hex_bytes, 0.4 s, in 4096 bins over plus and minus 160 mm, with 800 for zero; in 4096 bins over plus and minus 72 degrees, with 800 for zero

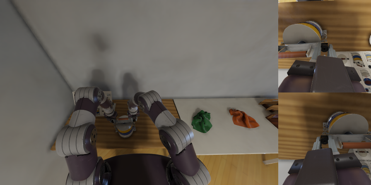R -45 750 426, 1 100 -1, -97 1 -25, 26. L -229 750 413, 0 100 -2, -98 1 19, 25. Base. Camera 960, 0 70 72, 100 0 0

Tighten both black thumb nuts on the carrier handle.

7F27FF8037F8804ABCFFF800800800800804AB6FF8800800800
